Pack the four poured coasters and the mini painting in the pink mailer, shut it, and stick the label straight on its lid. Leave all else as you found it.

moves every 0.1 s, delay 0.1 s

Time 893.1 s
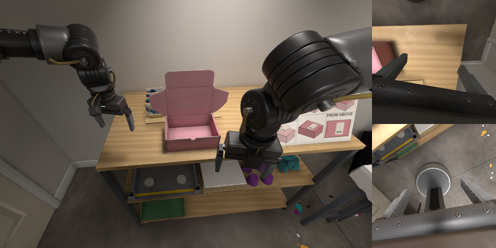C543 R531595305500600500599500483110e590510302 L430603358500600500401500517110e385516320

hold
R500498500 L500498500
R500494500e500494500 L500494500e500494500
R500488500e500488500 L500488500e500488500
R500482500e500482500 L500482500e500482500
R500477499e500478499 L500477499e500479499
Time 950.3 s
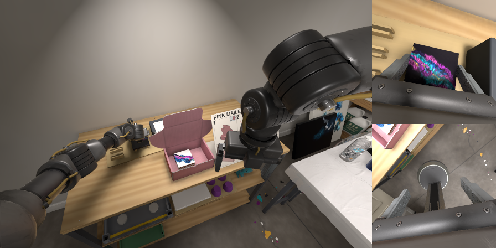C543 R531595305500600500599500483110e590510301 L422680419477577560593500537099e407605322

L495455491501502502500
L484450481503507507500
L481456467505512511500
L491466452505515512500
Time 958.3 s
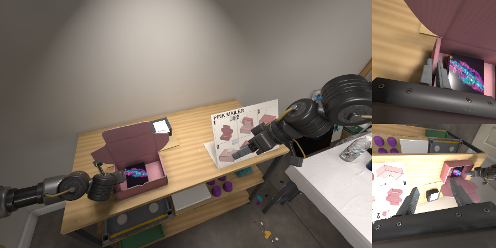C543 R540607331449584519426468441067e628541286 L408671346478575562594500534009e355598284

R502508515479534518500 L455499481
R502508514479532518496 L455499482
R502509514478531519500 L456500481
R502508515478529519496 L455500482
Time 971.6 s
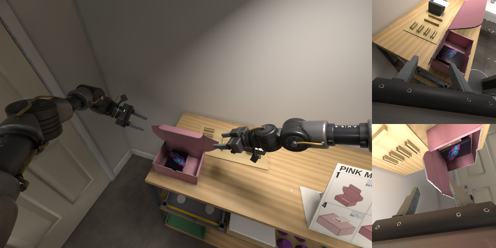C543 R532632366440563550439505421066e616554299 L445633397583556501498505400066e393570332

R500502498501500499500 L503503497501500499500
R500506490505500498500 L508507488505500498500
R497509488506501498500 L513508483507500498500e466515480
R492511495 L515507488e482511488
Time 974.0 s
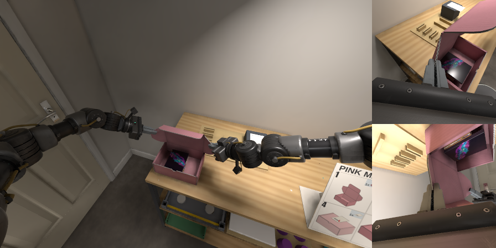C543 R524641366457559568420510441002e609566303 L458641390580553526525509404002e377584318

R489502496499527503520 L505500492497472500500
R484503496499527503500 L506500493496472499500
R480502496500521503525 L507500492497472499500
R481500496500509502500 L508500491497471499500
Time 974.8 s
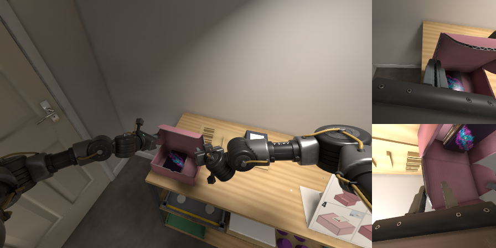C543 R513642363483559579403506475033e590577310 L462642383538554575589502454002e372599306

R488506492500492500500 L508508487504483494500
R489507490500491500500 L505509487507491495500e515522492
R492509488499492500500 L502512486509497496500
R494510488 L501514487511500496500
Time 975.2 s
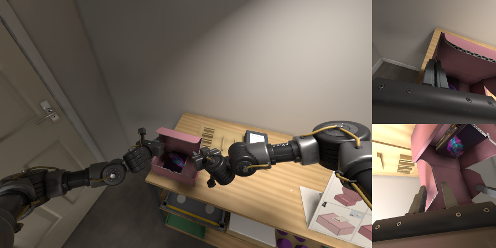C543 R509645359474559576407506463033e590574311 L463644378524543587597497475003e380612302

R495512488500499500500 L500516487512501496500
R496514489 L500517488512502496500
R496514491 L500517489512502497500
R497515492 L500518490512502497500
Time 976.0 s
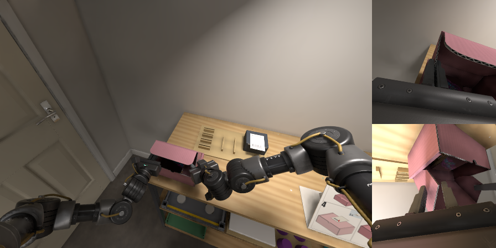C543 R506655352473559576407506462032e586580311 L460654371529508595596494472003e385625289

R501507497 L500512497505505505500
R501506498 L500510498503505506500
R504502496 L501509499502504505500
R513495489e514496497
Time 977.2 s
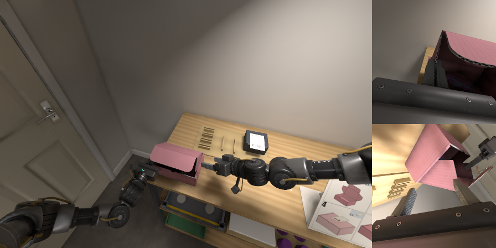C543 R522652353431551552427458445088e614577297 L459658370535501594594501465002e385626287

R516498529486484527515
R506503529489487522500
R492507528492491515500
R478512527496496508500
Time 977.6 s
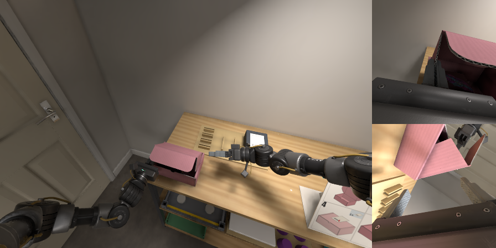C543 R527652365409530528459428443110e610587296 L459658369535501594594501465002e384626287

R474512524
R482509515
hold
hold
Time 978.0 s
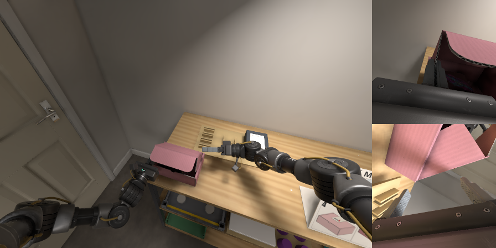C543 R520656373407526525464425444110e595597300 L459658369535501594593501465002e385626287

R501500500500500500500
hold
hold
hold
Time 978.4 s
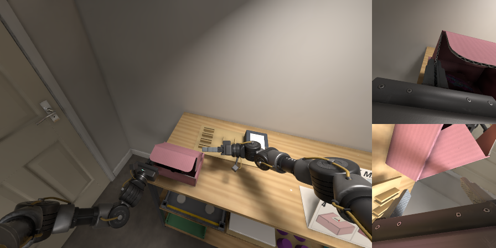C543 R520656373407526525464425444110e594597300 L459658370535501594594501465002e385626288

hold
hold
R501500501
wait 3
R484507501499501501500
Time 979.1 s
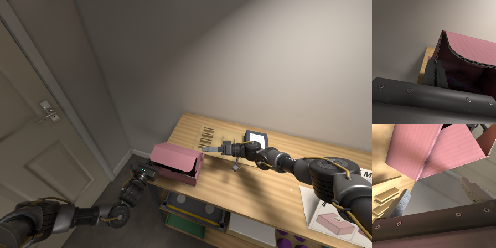C543 R520656373407526526464425444110e594597300 L459658370535501594594501465002e385626288

R468512502498502501500
R461514503
R468510506499501500489 L502503500500501502522
R481506504
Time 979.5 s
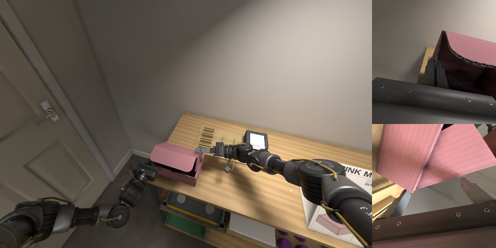C543 R510660374407526527464424446110e586601301 L459658370535501594594501465002e385626288

hold
hold
L500499497
L489499483500500500500
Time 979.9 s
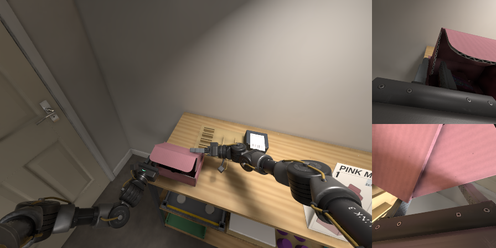C543 R505661375407525527464423447099e581603301 L459659369536502593593503464024e385626287

L479499467500501500497e478493484
L478494459499506501500e466483484
L485484462498513502500e458469492
L498470469494524504491
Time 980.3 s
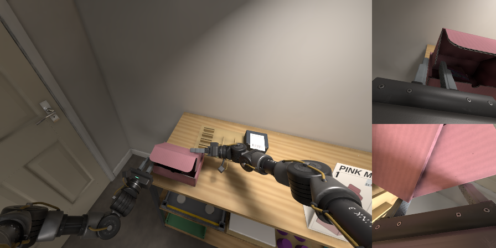C543 R506661375407525527464424447099e581603301 L452657357540503592592503460021e372620282

L508459473492533506485
L513454475491539507500
R500501500 L516456473490539507495
L524465476491533507500
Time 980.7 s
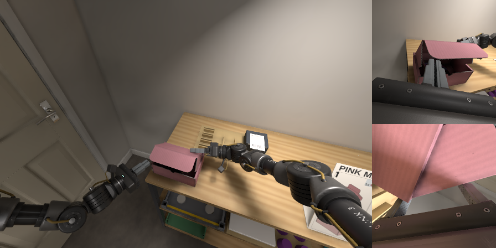C543 R506661375407525527464423447099e581603301 L454644347570514570570504429003e357598286

L535477482493524505500
L550491492496514503500
L560502499
L562510502e540532534
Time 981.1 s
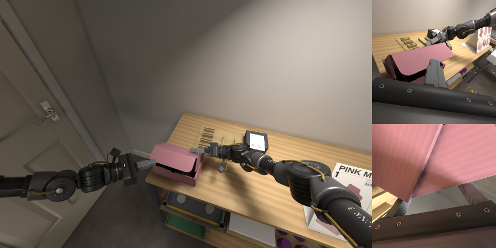C543 R505661375407525527464424447099e581603302 L467634340587525541543500410000e354586293

L555514502e540530529
L536518503
L516522504
R499500499501500499500 L503522504
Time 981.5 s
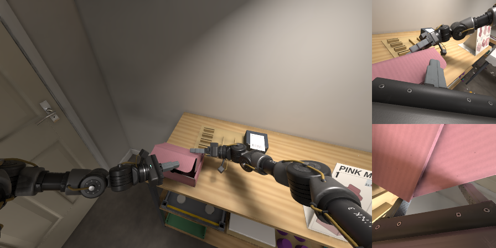C543 R505662375407525527464423447099e580603301 L488639340588526540541500409000e369598303

R499500499502500499500 L500520504
L501518505
L502516507
L502514507
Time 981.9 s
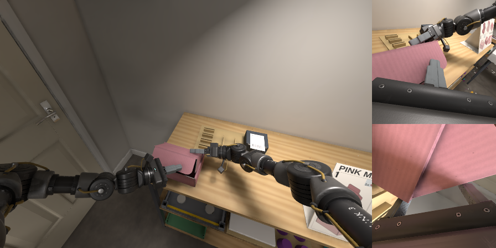C543 R506662375407526527463425446099e581603301 L490648343588526540541500409000e373603304

R500500500 L502513507
R500500500501500499500 L502513508
R500501500502500499500 L503513510
R500501500504500499500 L503514510
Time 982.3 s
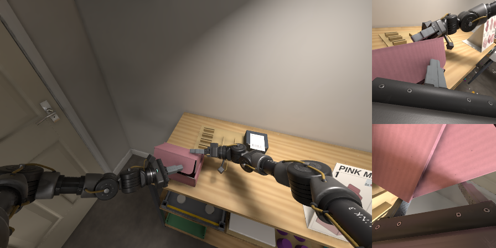C543 R505662375407526527463426445099e582603302 L491653346588526540541500409000e377606304

R499502499505500499500 L503514508
R499502498506500498500 L501514504
R499503497507500497497 L500513501
R499503497507500497500 L500512499
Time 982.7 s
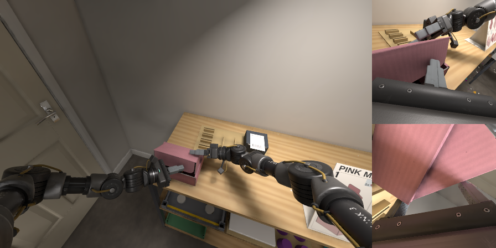C543 R505662374408526530461431439099e583603301 L492659348588526539541500409000e379609304

R499503497506500497500 L499512499
R499503497506500498500 L499509499
R499503497507500498500 L499506498
R499504497507500497500 L499503497
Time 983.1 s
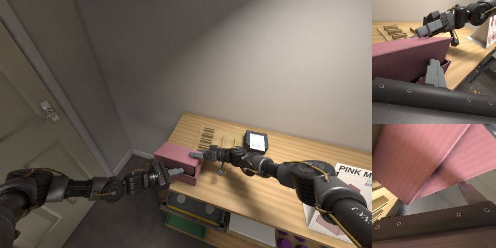C543 R505663373409527532458438434096e584603301 L491662347588526539541500409000e380610303

R499504497506500497500 L498501496
L499499498
hold
R499503498
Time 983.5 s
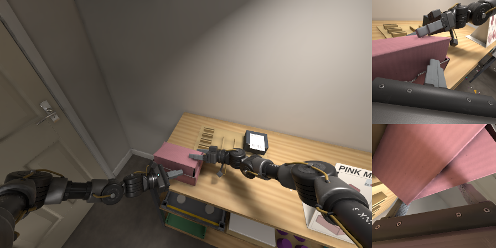C543 R505664373410526535456445429096e585603301 L491663346588526540541500409000e379611302

hold
hold
R499503498502499498500 L496495490
R499504497504499498497 L488490482
R499505497506500497500 L474484484
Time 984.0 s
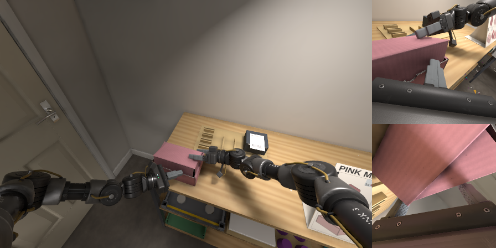C543 R505664372410527535456446428096e585603300 L490662343588526540541500409000e378610302

R498505497508500496496 L462478493e467473491
R498506497510500495500 L454474501
R499507498511500495500 L453474505500501500500
R499507498512500495500 L459477512499502503500
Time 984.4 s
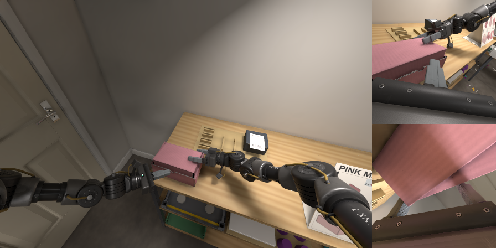C543 R504665372412527538453457423092e585603300 L474653341588526540542500409000e366601298

R499506498512500495497 L469483518498504507500
R499506498511500496500 L484491529496507513500
R500506499509500497500 L496498539495510518500
R500506499506500497500e496501500 L507503547493512522500
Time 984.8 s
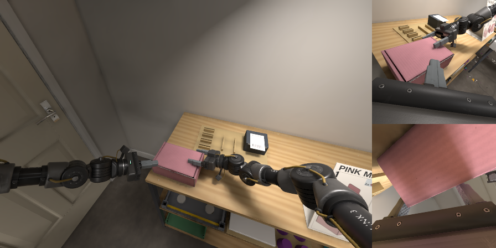C543 R504667372413525543451473417089e585604300 L464647350586538533535502406000e358587298

R501505499504500497500e497499502 L511506551492513524500
R501503499503500498500 L513507553492513526500
R501503499500500499509 L511506548493512525500
R501500500493499502500 L507502531496508516500
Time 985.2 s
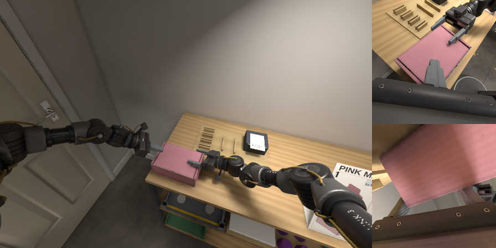C543 R504667371414525544450478416089e584605300 L469650372571570511515501401000e379575323

R504495500488498504510 L503501513498503507500
R514484494489499504500
R524475486493500502500
R535472482496502502500
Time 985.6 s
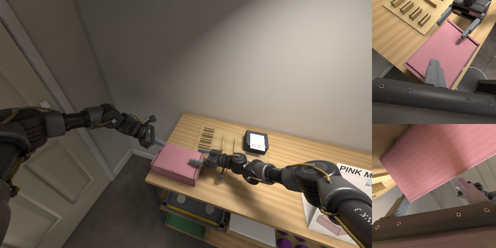C543 R508664369412526540453465419099e587602300 L469650375567574508513500401000e384573326

R542474483496504505490
R547480490493510510500
R548487497489515515480
R549493502486520518500e531513469
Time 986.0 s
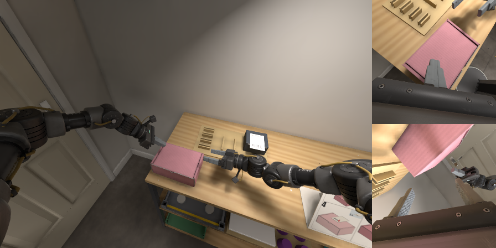C543 R524655364414521547449454428083e606593295 L469650375567574508513500401000e383573326

R551496505484523521490e525516469
R552498507483524522500e522516469
R554499507483524522489
R553499507483524522500
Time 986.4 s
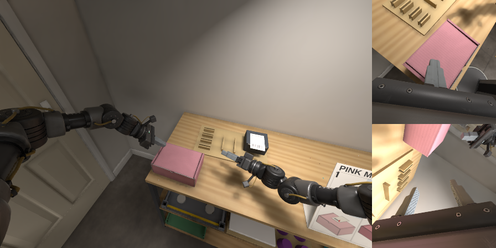C543 R545653366428511568448425458062e618599282 L469650375567574508513500401000e384573326

R554500507483525522490 L500499500
R554500506483525522500
R554501506483524521490
R555502505483524521500e515497481
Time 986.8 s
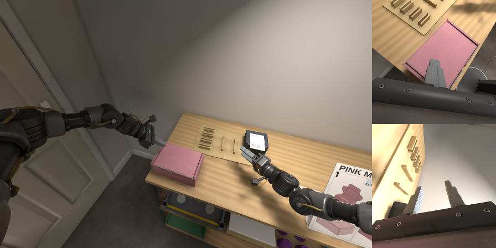C543 R567653368451511587466406493041e625602271 L469650375567574508513500401000e384573326

R555502505483525521489e514493484
R554502505483525521500e514491486
R551502503484523520500e514490487
R532502501490515513500
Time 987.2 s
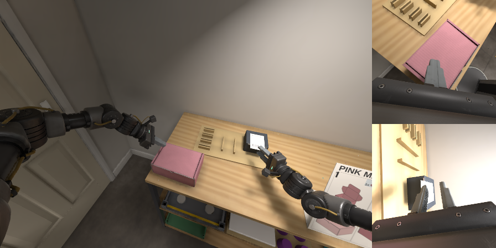C543 R589654370478522595499403522026e630600263 L469650375567574508513500401000e384573326

hold
R501501500499501501500
hold
hold
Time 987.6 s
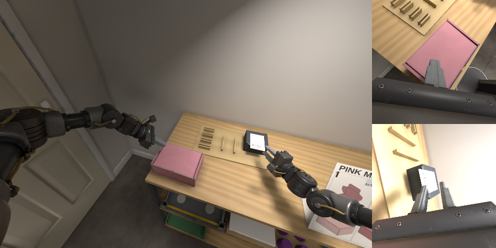C543 R595654370484526595509404528026e633599261 L469650375567574508513500401000e384573326

hold
hold
L501499500
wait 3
R499512505 L500500499
R497524511
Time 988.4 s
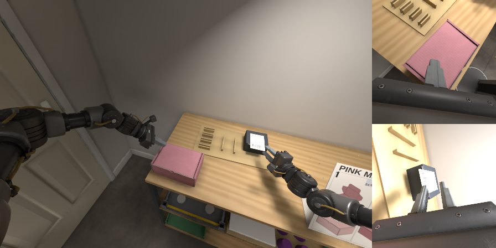C543 R595654370484526595509404528026e633599261 L469650375567574508513500401000e384573327

R496527516
R496520518
R497514519
R496510519500501500474
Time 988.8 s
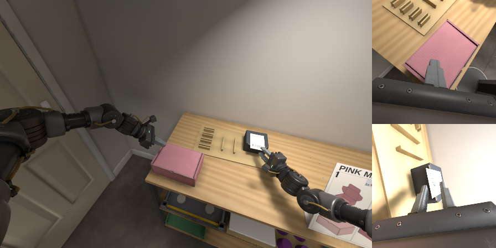C543 R593663375484526595509404528026e626605266 L469650375567574508513500401000e384573326

R498504513
hold
hold
R500500499
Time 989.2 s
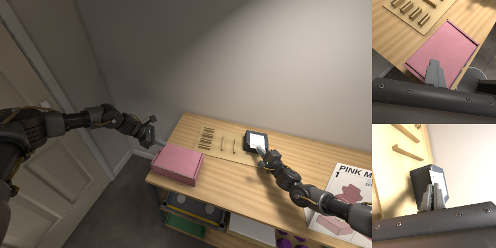C543 R593666381485526595509404527002e621607270 L470650375567574508513500401000e384573326

R500498499
R500490499
R500477499499500500500
R498466498e518478498 L500499499
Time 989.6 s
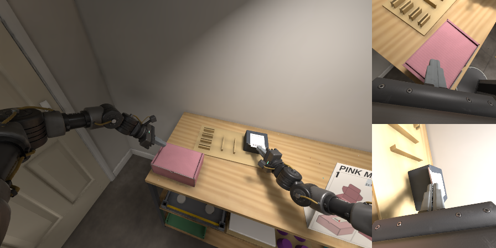C543 R593664381485526595509404528000e622606269 L469650375567574508513500401000e384573326

R491463496e516478499
R480469494e511484500
R464480491
R449490488500500500500
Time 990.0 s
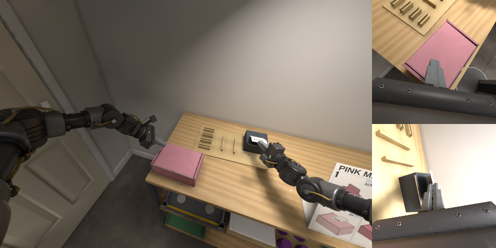C543 R588649380485526595509404528000e629598269 L470650375567574508513500401000e384573327

R439496484500501500500
R436498483e475522511
R435499482e470523513
R436500483500501500500e465525514
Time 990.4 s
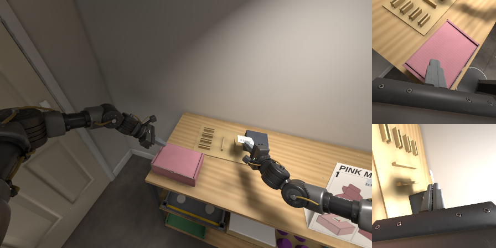C543 R567648374486527595509404528000e623604272 L470650375567574508513500401000e384573327

R437500483500502500500e460528514
R436501482e454529513
R435500482501501500500e449529511
R435499483501501500500e444528510
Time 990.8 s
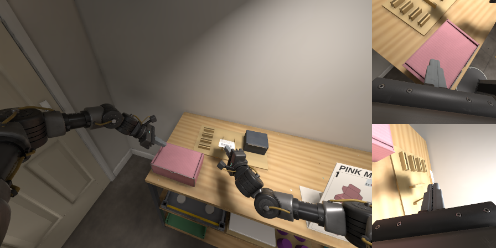C543 R541648368488527595509405528000e608614277 L470650375567574508513500401000e384573326

R435500482e439527508
R436499483500502500500e435524505
R436500482e432520501
R435499482e430521492
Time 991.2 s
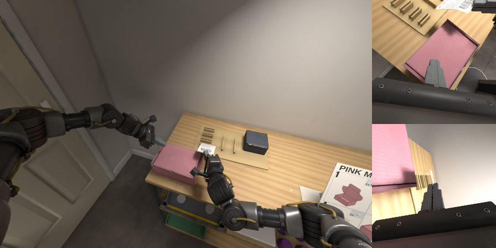C543 R512648360489527596510404528000e577627281 L470650375567574508513500401000e384573326

R436499482501501500500e428526476
R441500483500502500500e429526465
R461500488e451517472
hold
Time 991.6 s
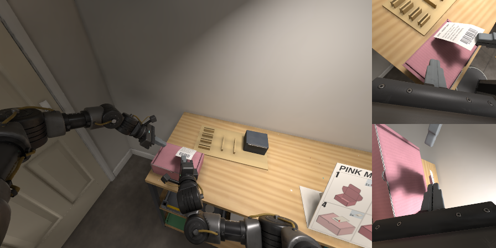C543 R489648354490526596510404527000e556634274 L470650375567574508513500401000e384573326

hold
hold
hold
hold
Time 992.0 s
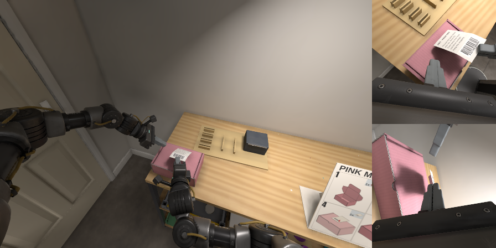C543 R485648353491527596511404528000e550636271 L469650375567574508513500401000e384573326

hold
R499500499
hold
hold
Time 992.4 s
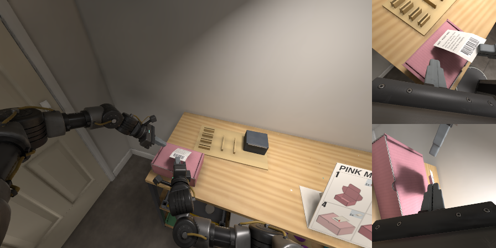C543 R485647353491527596510404527000e551636271 L470650375567574508513500401000e384573327

R500514500 L516504499e511500506
R500528500 L531509498500501501500
R501533500 L540512498
R502528500 L540512498
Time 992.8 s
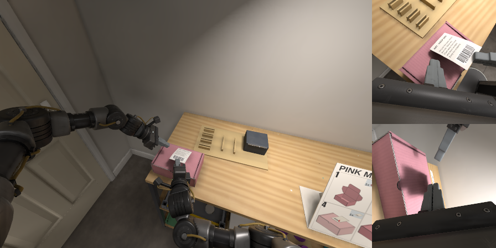C543 R485653354491527596510404527000e551637269 L476651375567574508512500401000e389573329

R501523500 L538512498
R499517500 L533514498
R499509500 L523519498500501500500
L512524499
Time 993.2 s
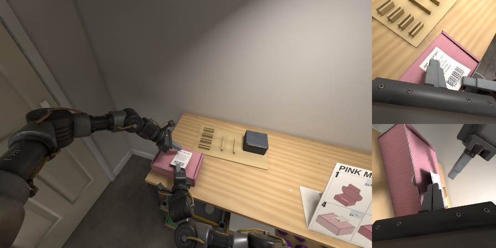C543 R485663354491526596511404527000e549638266 L490657374566575508512500401000e400578332

R500501499 L504522500
L501517500
L499509500
R500499499500500500514
